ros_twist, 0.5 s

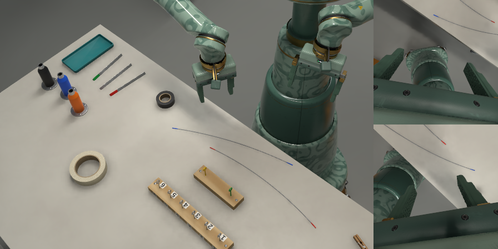R 289 -267 193, 0 0 -100, 37 -93 0, 75. L 289 -3 215, 19 -18 -96, -35 -93 10, 110. Camera 1179 -150 1243, -59 -14 -80, -10 99 -10

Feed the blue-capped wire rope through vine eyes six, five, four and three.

right_twist: {linear: {x: 0.037, y: 0.075, z: 0.003}, angular: {x: 0.00, y: -0.01, z: 0.58}}
right_gripper: {position: 0.061}
left_twist: {linear: {x: 0.003, y: 0.003, z: -0.012}, angular: {x: -0.23, y: -0.36, z: -0.55}}
left_gripper: {position: 0.110}
